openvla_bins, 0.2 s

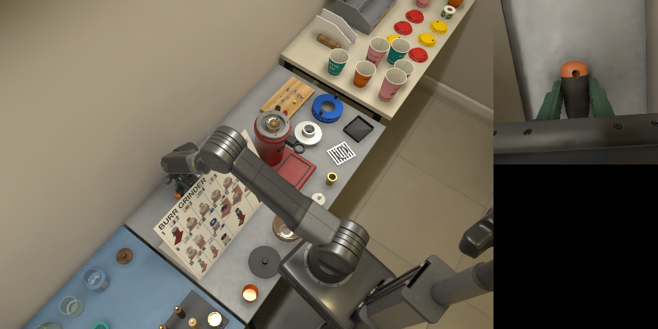R -258 109 1563, -20 64 74, -78 -57 28, 33. Base. Camera 1450, 3 -47 -88

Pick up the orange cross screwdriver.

128 128 128 128 128 128 0 128 128 128
